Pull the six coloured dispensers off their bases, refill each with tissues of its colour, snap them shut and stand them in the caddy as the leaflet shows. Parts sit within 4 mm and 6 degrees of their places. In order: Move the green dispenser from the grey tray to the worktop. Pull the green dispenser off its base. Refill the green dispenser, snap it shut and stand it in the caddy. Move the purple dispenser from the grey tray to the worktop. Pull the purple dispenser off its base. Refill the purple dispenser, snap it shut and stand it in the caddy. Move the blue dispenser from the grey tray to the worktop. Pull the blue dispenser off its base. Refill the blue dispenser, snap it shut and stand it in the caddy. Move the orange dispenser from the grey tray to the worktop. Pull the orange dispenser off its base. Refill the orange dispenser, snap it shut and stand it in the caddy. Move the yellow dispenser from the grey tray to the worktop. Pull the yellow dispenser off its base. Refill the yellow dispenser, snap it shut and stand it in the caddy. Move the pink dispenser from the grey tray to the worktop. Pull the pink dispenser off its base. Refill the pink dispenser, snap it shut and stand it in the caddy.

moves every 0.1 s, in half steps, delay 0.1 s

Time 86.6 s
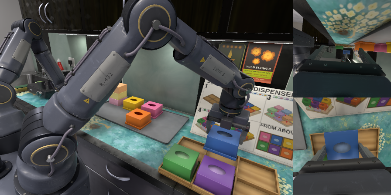C521 R575587373517595525583500444100e499496335 L428601439574547452555500584110e363501449

hold
hold
R498498499
R498500499
R498516499
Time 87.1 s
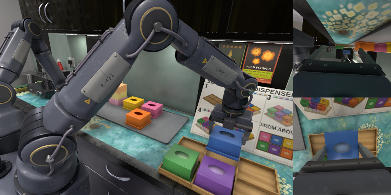C521 R576587373517595525583500444100e499496335 L428601439574547452555500583110e363501449

R496536498503498499500
R496552498
R497556496
R499544497
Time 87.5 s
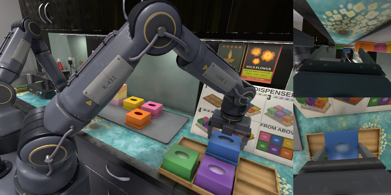C521 R575594373517595526583500445100e501498335 L428601439574547452555500583110e363501449

R498528499
R498518499
R496516500
R496514498
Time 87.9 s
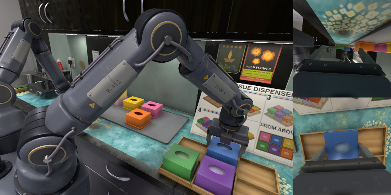C521 R576602373517595526583500445100e504501336 L428601439574547452555500583110e363501449

R498514499
R498508499
hold
hold
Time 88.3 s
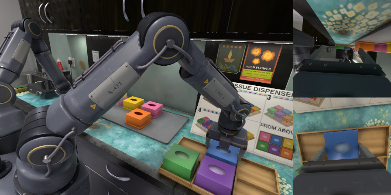C521 R576605372517595526583500445100e505503336 L428601439574547452555500583110e363501449

R498500499500500500510
R498500499500500500505
hold
hold
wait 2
